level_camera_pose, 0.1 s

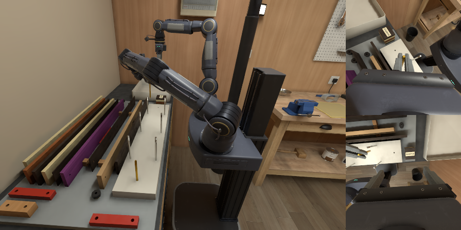R -83 219 1188, 0 100 0, 3 0 100, 110. L -131 318 1033, 50 74 45, 76 -13 -64, 7. Base. Camera 590, 2 47 88, 100 -4 0
R479555547500600500503500600110 L467580508550574545576487436007 B500500500

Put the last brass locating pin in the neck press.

L473587519554568549570496429000
